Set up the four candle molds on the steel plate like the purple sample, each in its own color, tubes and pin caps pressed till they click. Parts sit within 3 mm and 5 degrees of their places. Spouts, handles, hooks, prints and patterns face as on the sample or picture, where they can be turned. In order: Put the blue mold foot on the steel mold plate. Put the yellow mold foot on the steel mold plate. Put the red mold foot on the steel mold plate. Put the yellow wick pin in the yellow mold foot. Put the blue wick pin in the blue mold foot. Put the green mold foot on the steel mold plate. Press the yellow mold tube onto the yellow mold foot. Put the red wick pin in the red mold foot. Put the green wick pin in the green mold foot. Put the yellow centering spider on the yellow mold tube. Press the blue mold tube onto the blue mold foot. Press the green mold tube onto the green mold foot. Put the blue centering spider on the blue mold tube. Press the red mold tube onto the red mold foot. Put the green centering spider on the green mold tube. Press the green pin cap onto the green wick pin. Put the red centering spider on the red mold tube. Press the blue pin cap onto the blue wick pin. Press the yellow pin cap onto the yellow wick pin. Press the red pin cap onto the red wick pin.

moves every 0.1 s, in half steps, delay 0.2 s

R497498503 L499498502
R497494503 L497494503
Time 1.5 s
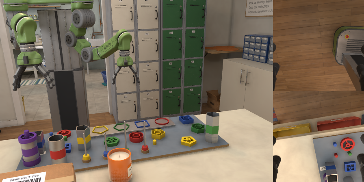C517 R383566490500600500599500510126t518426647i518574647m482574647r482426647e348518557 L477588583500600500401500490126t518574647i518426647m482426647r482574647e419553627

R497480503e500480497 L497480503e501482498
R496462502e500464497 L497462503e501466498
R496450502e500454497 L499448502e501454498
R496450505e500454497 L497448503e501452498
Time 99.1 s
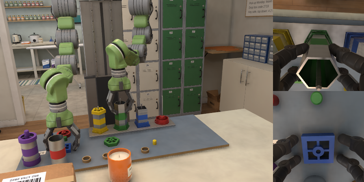C517 R424613441500600500597500523060t519462646i518538647m482538646r482462646e413550518 L476594481500600500597500526028t519522646i518478646m482479646r482521646e494544555

R500498503500498500500t500503500i500497500m500498500r500503500 Lt500482494i500526490m500524491r500476491
Rt500505500i500495500m500495500r500505500 L502498504t500494499i500509498m500509498r500491498
Rt500505500i500495500 Lt500501500i500499500m500499500r500501500
Rt500505500i500495500m500495500r500505500 L500498503
Rt500505500i500495500m500495500r500505500 L500496503t500501499i500499499m500499499r500501499
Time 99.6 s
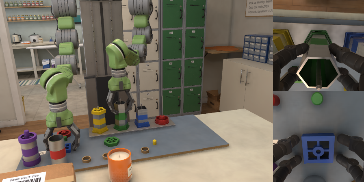C517 R424613441500600500597500524056t519464646i518536647m482536646r482464646e412550518 L476594481500600500597500526029t519522646i518477647m482479646r482521646e494544555

Rt500505500i500495500 L500490503t500502500i500499500m500499500r500502500
Rt500501500i500498500m500499500r500501500 L500462503t500506500i500495500m500494500r500506500
Rt500504499i500492498m500493499r500507499 L502434501t499511500i500488500m500488500r500512500
Rt500509497i500486496m500487497r500513497 L508416499498504499500t499509500i500490500
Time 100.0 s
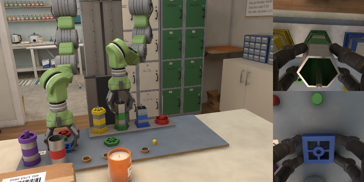C517 R424613441500600500597500524047t519469647i518532647m482532646r482468646e413550518 L476593481500600500597500526034t519525646i518475646m482476646r482524646e494544555

R500496503t500511497i500484496m500484496r500515496 L518416497500508500500i500494500m500494500r500506500
R505478504 L540434490500518500500
R512460505m500486497 L565460482501528498500
R532448509500502500500r500514497 L592484478501538498500
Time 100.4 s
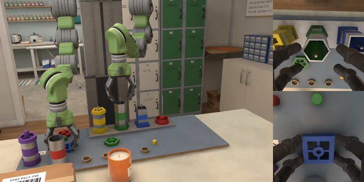C517 R424613441500600500597500524045t519470646i518531646m482530646r482470646e413550518 L478577481500600499597500523054t518535646i518465647m482465646r482535646e495536553

R555442515 L608498479500546500500
R579440525 L618512485500550500500
R595440534e518492500 L621520493498550499500e538490496
R602438540 L621530503498550499500
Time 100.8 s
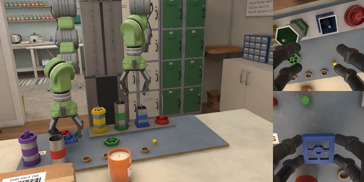C517 R431603443500600500597500523045t519470646i518531646m482530646r482470646e415548519 L496572476500600500600500496055t518535646i518465647m482465646r482535646e500530551

R604438544 L619538512498550499500
R602440550 L617546521498550499500
R598444555 L611550527500548497500
R594448559 L599552532500544497500
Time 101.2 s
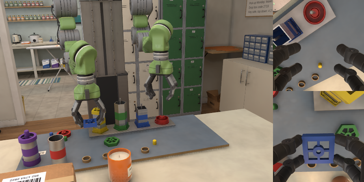C517 R452590451500600499597500523045t519470646i518531646m482530646r482470646e423546520 L522578476499600500592501460055t518535646i518465647m482465646r482535646e508529551

R593454564 L582552530498538499500
R589462568 L556544524498526499500
R584472571 L530532515500514497500
R580484573 L511516509500506497500
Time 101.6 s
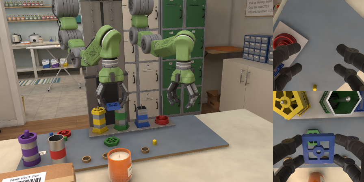C517 R473579463500600499597500523045t519470646i518531646m482530646r482470646e432541524 L544589481499600500574501432055t518535646i518465647m482465646r482535646e515532553

R574498574501498498500
R562520569
R546538557
R529540537 L497498500
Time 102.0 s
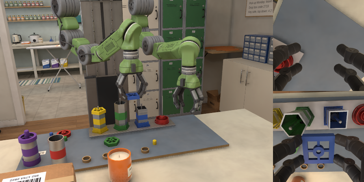C517 R489575476500600499597500523045t519470646i518531646m482530646r482470646e439540529 L548594483500600500569500427055t518535646i518465647m482465646r482535646e516534554

R513534519
R503518508
hold
hold
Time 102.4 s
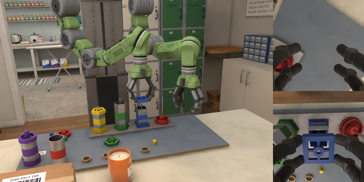C517 R499583487500600500597500524045t519470646i518531646m482530646r482470646e442545533 L548594483500600500569500428055t518535646i518465647m482465646r482535646e516534554

hold
hold
R497500500
R496502499
R494504500500498500500
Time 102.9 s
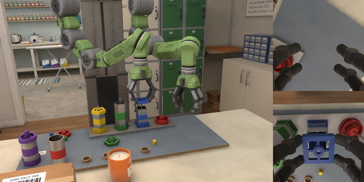C517 R499584487500600500597500524045t519470646i518531646m482530646r482470646e441546533 L548594483500600500569500428055t518535646i518465647m482465646r482535646e516534554

R494506500
R496512502
R496514502
R497514503
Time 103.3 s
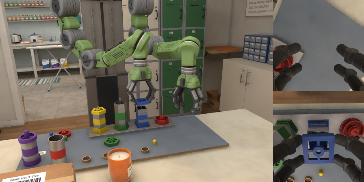C517 R499585487500600500597500525045t519470646i518531646m482530646r482470646e441546533 L548594483500600500569500428055t518535646i518465647m482465646r482535646e516534554

R499512502
R499514502
R497514500
R496514502
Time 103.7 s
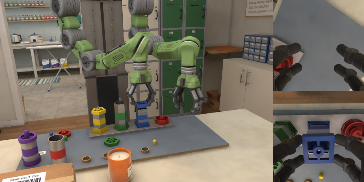C517 R499589487500600500597500525045t519470646i518531646m482530646r482470646e441548533 L548594483500600500569500428055t518535646i518465647m482465646r482535646e516534554

R496512502
R497512503
R499506502
hold
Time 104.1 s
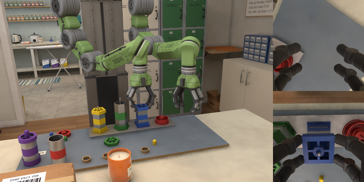C517 R498592487500600500597500525045t519470646i518531646m482530646r482470646e440549534 L548594483500600500569500428055t518535646i518465647m482465646r482535646e516534554

hold
Rt500505499i500492499m500493499r500507499
Rt500499500i500499500m500499500r500501500
R496498502i500501500m500501500r500499500
Rt500499500i500502500m500502500r500499500
R497496500t500498500i500502500m500502500r500498500
R499492502t500497500i500502500m500502500r500497500
R499476502t500495500i500505500m500505500r500495500
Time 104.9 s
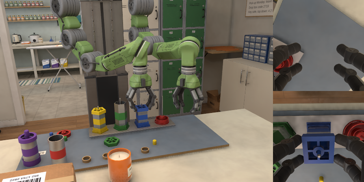C517 R498593487500600500597500525048t519468646i518532647m482532646r482468646e440550534 L548594483500600500569500428055t518535646i518465647m482465646r482535646e516534554

R496458502t500495500r500495500 L496498502
R494444498m500504500 L490498497
R488438492i500502500 L479500487
R471440475 L459502471
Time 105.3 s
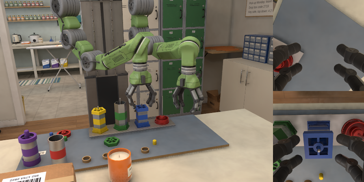C517 R498588487500600500597500525057t519463646i518536647m482536646r482464646e441548533 L548594483500600500569500428055t518535646i518465647m482465646r482535646e516534554

R453446457 L438506455
R431460439 L417510443
R419476428 L404512440
R413488420 L396512440
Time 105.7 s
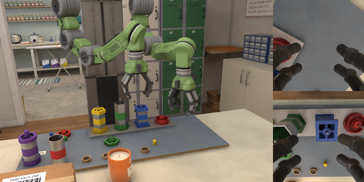C517 R493575482500600500597500525060t519462646i518538647m482538646r482462646e439541530 L540595477500600500569500428055t518535646i518465647m482465646r482535646e514534550

R411498419499500502500 L392514445
R411504419 L390516453
R413512420 L389516458
R413516420 L386516464
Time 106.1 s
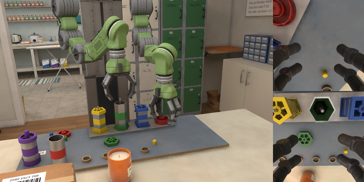C517 R475573465500600500597500525061t519462646i518538647m482538646r482462646e433537523 L519598464501600501569500428055t518535646i518465647m482465646r482535646e508535540

R413518420 L384516470
R413520420 L385516475
R413522420 L386514482
R414522422 L397512488e455482472
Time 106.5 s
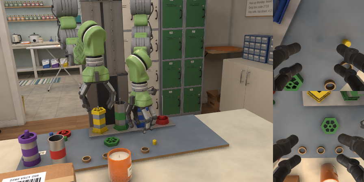C517 R459576449500600501597500525061t519462646i518538646m482538646r482462646e427537514 L498601456501600501569500428055t518535646i518465647m482465646r482535646e498534532

R416522423 L413510494
R423518429 L440506499
R437514441 L470502501
R457510461 L490500502
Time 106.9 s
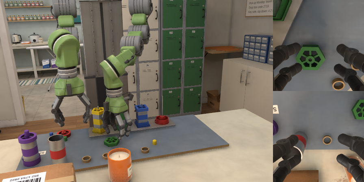C517 R438582429500600501597500525061t519462646i518538646m482538646r482462646e420535502 L472605452501600500569500428055t518535646i518465647m482465646r482535646e488531527

R477506478
R492502494
hold
R502498504
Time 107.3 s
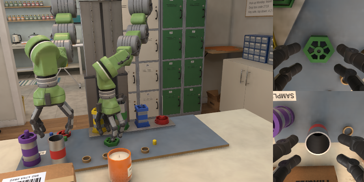C517 R427585419500600501597500525061t519462646i518538647m482538646r482462646e416530495 L468606451501600500569500428055t518535646i518465647m482465646r482535646e486531526

hold
hold
hold
L503498503
R505496504 L505500504
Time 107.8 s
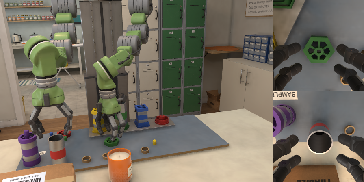C517 R427585418500600500597500525061t519462646i518538646m482538646r482462646e416531495 L468606451500600500569500428055t518535646i518465647m482465646r482535646e486531526

L505500504
L505498504
hold
hold
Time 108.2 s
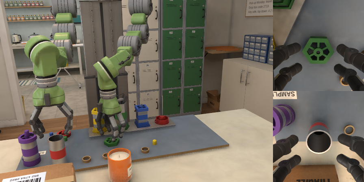C517 R427585418500600500597500525061t519462646i518538646m482538646r482462646e416530495 L468606452500600500569500428055t518535646i518465647m482465646r482535646e487531526

R500512506t500504500i500496500m500496500r500504500 L500508503
R500524506t500505500i500495500m500495500r500505500 L499520504
R502532504t500505500i500495500 L499526504
R502534504i500496500m500496500r500504500 L500526503
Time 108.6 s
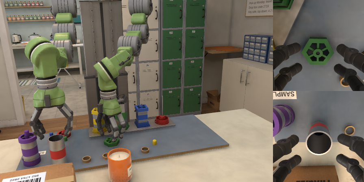C517 R427587419500600500597500525057t519464646i518536647m482536646r482464646e416531495 L468607452500600500569500428055t518535646i518465647m482465646r482535646e487531526

R502534504t500506499i500490498m500490499r500510499 L502520501
R502530504t500502500i500497500m500498500r500503500 L502512504
R500520503t500499500i500502500m500502500r500498500 L502504504
R502514504t500497501m500504501
